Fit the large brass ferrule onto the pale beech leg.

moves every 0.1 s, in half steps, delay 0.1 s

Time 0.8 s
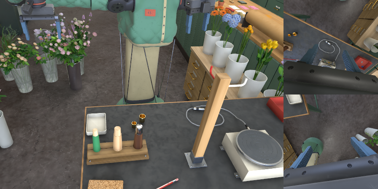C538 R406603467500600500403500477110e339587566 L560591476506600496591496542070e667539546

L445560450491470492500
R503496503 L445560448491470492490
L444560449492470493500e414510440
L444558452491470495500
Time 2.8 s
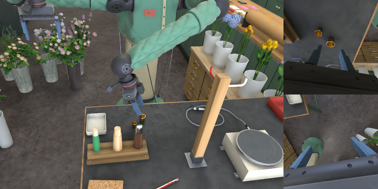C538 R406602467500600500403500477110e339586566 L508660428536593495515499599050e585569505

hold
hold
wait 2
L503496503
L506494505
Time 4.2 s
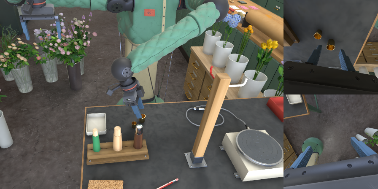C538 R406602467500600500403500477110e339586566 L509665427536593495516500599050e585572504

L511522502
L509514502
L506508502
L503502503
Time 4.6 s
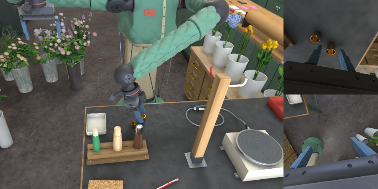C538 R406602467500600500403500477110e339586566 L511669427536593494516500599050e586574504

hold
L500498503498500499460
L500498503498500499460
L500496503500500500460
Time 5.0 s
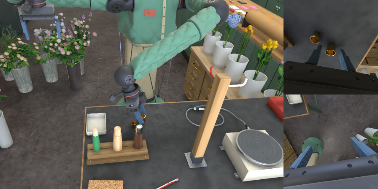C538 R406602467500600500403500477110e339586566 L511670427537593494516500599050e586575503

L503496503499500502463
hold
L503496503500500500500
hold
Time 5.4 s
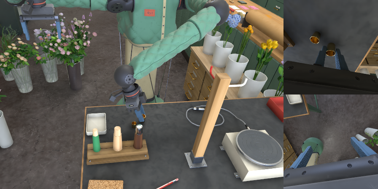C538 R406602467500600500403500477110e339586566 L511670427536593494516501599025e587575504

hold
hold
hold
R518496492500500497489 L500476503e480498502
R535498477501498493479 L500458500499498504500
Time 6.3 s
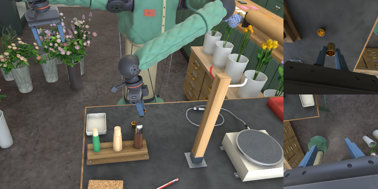C538 R419603456516599505405517473078e343577557 L509659426522597490511508599025e595568505

R569500444509490465500 L491454492489492535500
R568500442507490467489 L491456489487492534500
R570500439506490466500 L491454489487492534500
R572500438507490464490 L491454489489492535500
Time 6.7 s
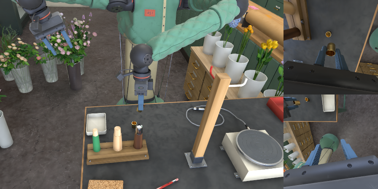C538 R432604445537592513414539468056e349571549 L507651423501598483504517598025e606567507

R569498438507490467500 L492456488490494533500
R570498436506490466500 L490454487489494535500
R569498438507490464500e560492417 L489454485487492534500
R568498439509490465500e564498416 L490454487487492534500
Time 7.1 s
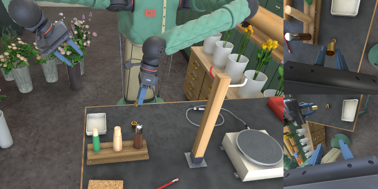C538 R447605430557579522429561465046e358568534 L505642420478594474493525597025e618569509

R566496441507490467500e569506414 L489452485489492535500
R568498442509490465500 L492452485489492535500
R565496445509490465500e570544415 L492452485487494534500
R563496448507490467500e570568415 L493450484487494534500
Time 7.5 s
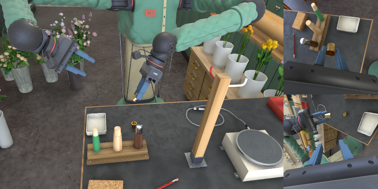C538 R462605417573560532450579465046e370568519 L503632416457583464480530593025e627572511

R560496454507492467500e569578419 L492450485489492535500
R558496460509490465500e571582429 L492450485489492535500
R554494467509490465500e574584432 L493452486488492532500e511534499
R553494472507490467500e579596436 L493452486488494532500e513538500
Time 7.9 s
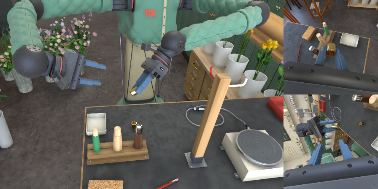C538 R474604406583538541474591467046e382582505 L501623412441567455467531589025e635576513

R551490478507490467500e578606443 L493448486487494534500e500528494
R546492487510490467500e580608450 L496452486487492534500e507544498
R541492493509492468500e575598459 L496452489488492532500e505548497
R535492499508492472500e571584466 L497454492489494528500
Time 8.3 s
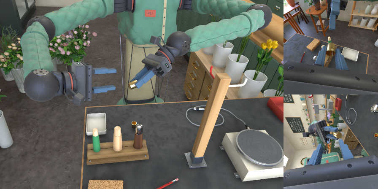C538 R485603401586515549499596473046e394602495 L499612408430546446455529584025e639580514

R530494508504494480500e557564473 L495458493492496519500
R529494512503496487500e545544481 L497462495495498512500
R518492510 L498476499
hold
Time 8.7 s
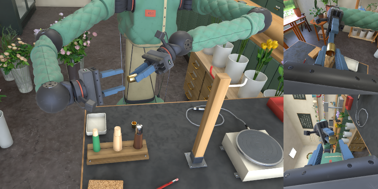C538 R491603401585502553513596476046e401615492 L498604405426535442449527582025e641584514

L500496506
R503496503
hold
hold
R503494505 L500498506
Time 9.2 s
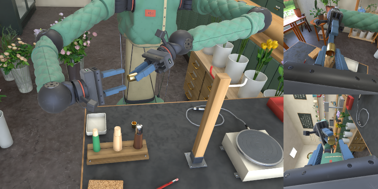C538 R491603401585502553513596476046e402615492 L499604405426534442449527582025e641583514

R503492508
hold
hold
hold
R512502508501500498500e530526489
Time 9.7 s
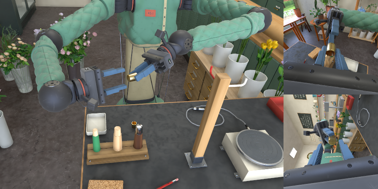C538 R491602402585502553513596476046e401615492 L498604405426535442449527582025e641583514

R525506514e534538487
R531504516e533534489
R525496516500500497500e529524488
R517496514e526524491
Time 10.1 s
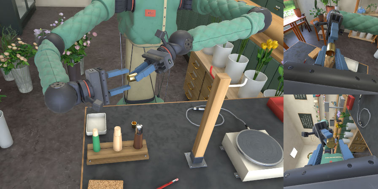C538 R496603404585501553514596477046e403621493 L499604405426535442449527582025e641583514

R509496511e529522488
R506496505e529514488
hold
hold
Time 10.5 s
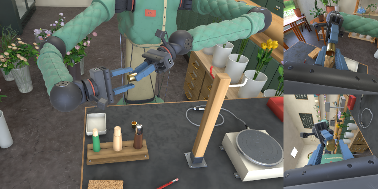C538 R498604405585500553515596477046e404624493 L498604405426535442449527582025e641583514

R502496504500500500460
R502496504500500500460
R500496503500500500460
R500496503500500500475
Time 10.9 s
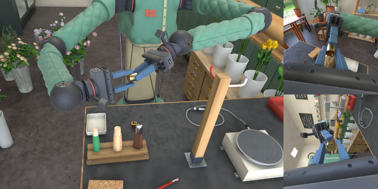C538 R498604405585500553515596477025e404624493 L499604405426534442449527582025e641583514

hold
hold
L502496504500498500521
hold
hold
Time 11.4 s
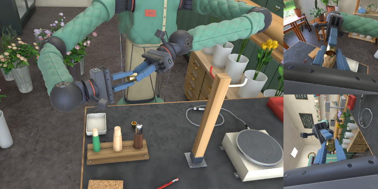C538 R498604405585500553515596477024e404624493 L499604405426535442449527581046e641583514

R502496504 L500498506
R494496498499500502500 L508498512
R481498489496500505500e538508480 L520498520
R477502483494500510500e542504478 L538498527
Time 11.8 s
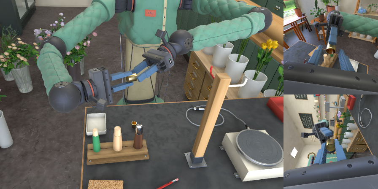C538 R496604404585501553514596476024e404624493 L500604406426535442449527581046e641583515

R483508483489500519500 L554498536
R488508487484500528500 L562498545
R489508488481502531500 L566498549e553506530
R490510487480502533500 L571498550
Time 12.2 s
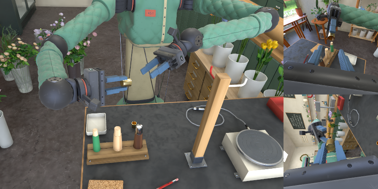C538 R492606400583519552499595468024e406621491 L511605414426535442448527581046e652584520

R492514485481502534500 L568498550
R493516484481502534500e526450482 L565500547
R493516484480502533500e524448481 L557500541
R495514485480500533500e528452482 L547498535
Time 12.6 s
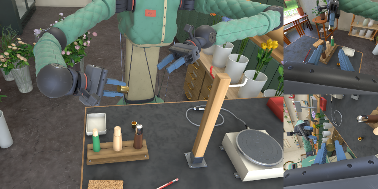C538 R490610396576546546476586455024e407611489 L526605423426534442448527581046e667585530

R496516486480500533500 L533498526
R496516486480502533500 L521498515
R496518486481502534500 L508500509
R499518486481502534500
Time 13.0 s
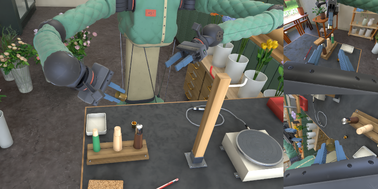C538 R489615392560572536454567442024e408601488 L533605427426535442448527581046e674585536

R499520486480502533500
R498520487480502533500 L500496506
R499518489480502533500
R499518489480500533500e529478488
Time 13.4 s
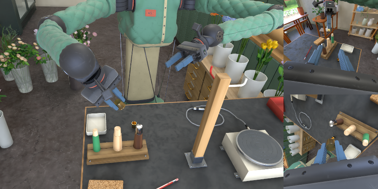C538 R488620388540589523439545435024e409596487 L533605427426535442449527581046e674585536

R498520490481500531500e529480488
R498522490480502533500e529482488 Le492502491
R498522490481502534500
R498518493481502531500
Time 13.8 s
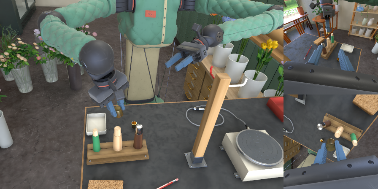C538 R488625385520597512431522431024e410592487 L533604427426535442449527581046e674585536

R498526496484502528500
R498522496487500521500
R501524498492500512500
R502522501
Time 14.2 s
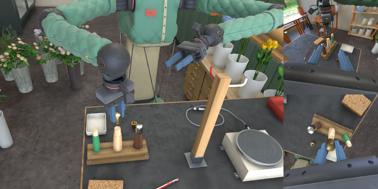C538 R487631384502600501428502430024e411590486 L533605427426535442449527581046e674584536

R503508503499500502500
hold
hold
hold
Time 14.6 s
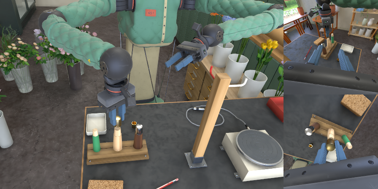C538 R487634384501600500428500430024e411591486 L533605427426535442449527581046e674584536

R500506503501500498500
R500514503504500498500
R500516503
R503512503
R502510504
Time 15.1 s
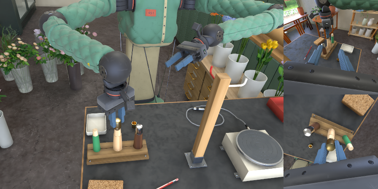C538 R487637384501600502428502430024e412593486 L532605427426535442449527581046e674584536

R502510504
R502514504e521508491
R503518503
R502520501
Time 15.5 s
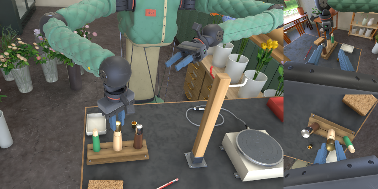C538 R487641384501600502428502430024e411594486 L533605427426535442449527581046e674584536

R502524504
R502526504
R502526504
R502530504
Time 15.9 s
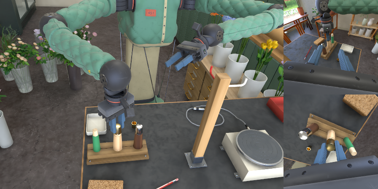C538 R487643384502600501428502430024e411595486 L532605428426535442449527581046e674584536

R502528504
R502518504
hold
R502508504
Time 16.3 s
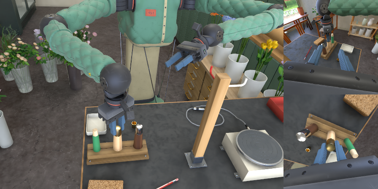C538 R487645384501600501428502430024e411596486 L533605428426535442449527581046e674585536

R502500504
R502494504
R502490504
hold
hold
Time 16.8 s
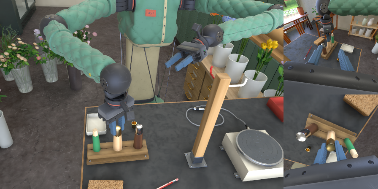C538 R487645384501600502428502430024e411596486 L532605427426535442449527581046e674585536

hold
R502488504
R502486504
R502484504
hold
R502484504
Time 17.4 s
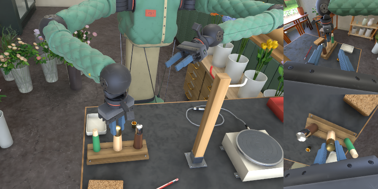C538 R487645384501600502428502430024e411596486 L532605427426535442449527581046e674584536

hold
hold
R502488504500500500526
R502490504
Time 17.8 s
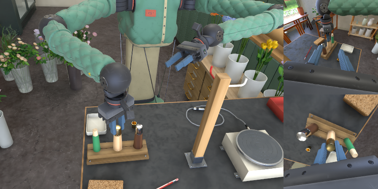C538 R487645384501600502428502430024e411596486 L533605427426535442449527581046e674584536

hold
R500500503
R502488501
R502468501
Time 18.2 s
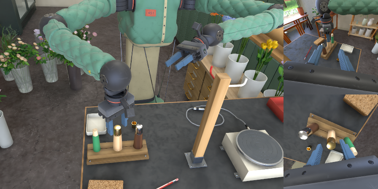C538 R487643384502600502428502430050e411595486 L533604428426535442449527581046e674584536

R502446504e525482490
R502432504e528474489
R502420504e529470488
R502418504e533472486
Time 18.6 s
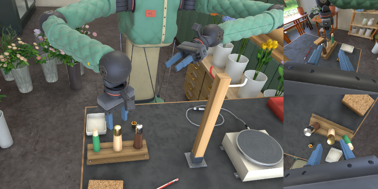C538 R487632384502600502428502430050e412589486 L532605427426535442449527581046e674585536

R503424503e534472487
R500438503e532484488
R502448501e528484489
R502464504
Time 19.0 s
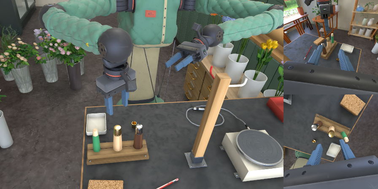C538 R487618384501600502428502430050e413584486 L533605427426535442449527581046e674585536

R502484504
hold
hold
R502496504
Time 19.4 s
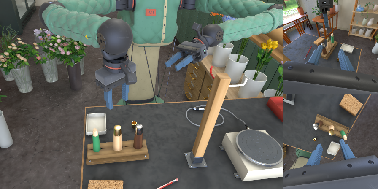C538 R487614384502600502428502430050e414582486 L532605427426535442449527581046e674584536

hold
hold
R500498503
R500500503
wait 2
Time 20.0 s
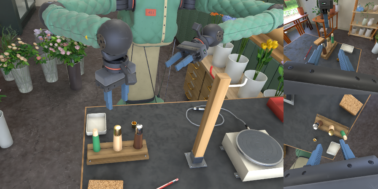C538 R487615384501600502428502430050e414582486 L533605427426535442449527581046e674584536

R503516503
R503538503
R502558501
R500566503
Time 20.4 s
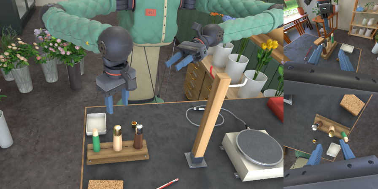C538 R487623384501600502428502430050e413586486 L533605427426535442449527581046e674584536

R502570504e515536492
R503570503498500499500e515536492
R503562503e514534493
R502550504
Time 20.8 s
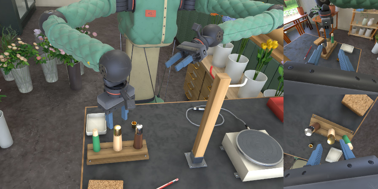C538 R487637383502600501428502430050e412591486 L532605427426535442449527581046e674585536

R502536504
R502524504
R502508501
R502500501
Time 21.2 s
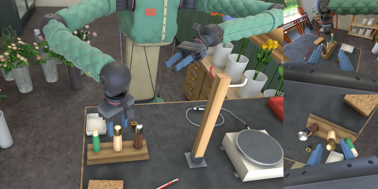C538 R487645384502600501428502430050e411595486 L533605427426535442449527581046e674584536

hold
R502496504500500500460
R502494504500500500460
R502496504500500500460
R502496501500500500460
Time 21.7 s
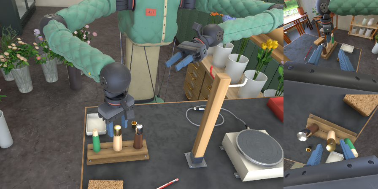C538 R487645384502600501428502430033e411596486 L533605427426535442449527581046e674584536

R503496503500500500475
hold
hold
R503490503
R503482503
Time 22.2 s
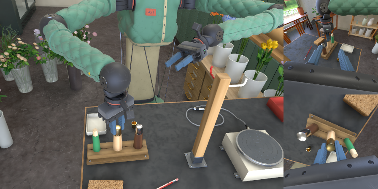C538 R487645384502600501428502430024e411596486 L532605427426535442449527581046e674584536

R503466503
R502452504
R502442504
R502446504
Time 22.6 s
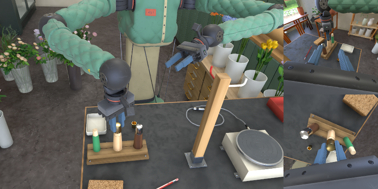C538 R487638384502600501428502430024e411593486 L533605427426535442449527581046e675584536

R503468503
R502482501
hold
R500494503
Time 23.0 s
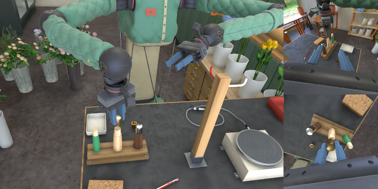C538 R487633384502600501428503430024e412591486 L532605427426535442449527581046e674584536

R502494504
hold
hold
hold
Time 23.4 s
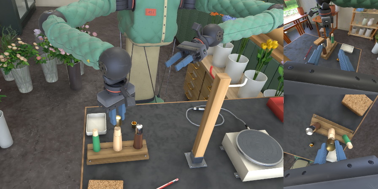C538 R487633384502600501428502430024e411591486 L533605427426535442449527581046e674584536

R502508501499500502500
R502518501497500503500
R500518503
R500512503
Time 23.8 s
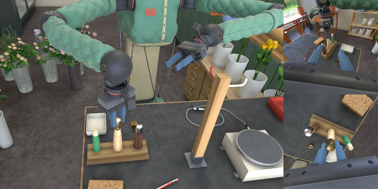C538 R487636383501600500428501430024e412592486 L533605427426535442449527581046e674584536

R500510503
R502510504
R502516504
R503520503
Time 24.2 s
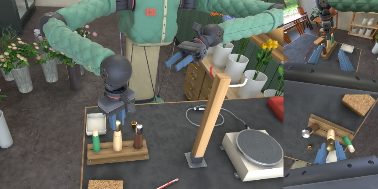C538 R487640384501600500428501430024e411595486 L533605427426535442449527581046e674584536

R502518501
R503520503
R503522503
R502524501
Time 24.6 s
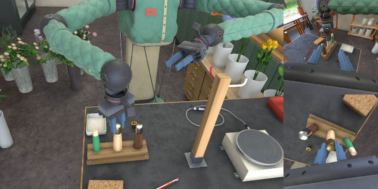C538 R487643384501600500428501430024e411596486 L532605427426535442449527581046e674584536

R500528503
R500534503
R503528503
R503524503
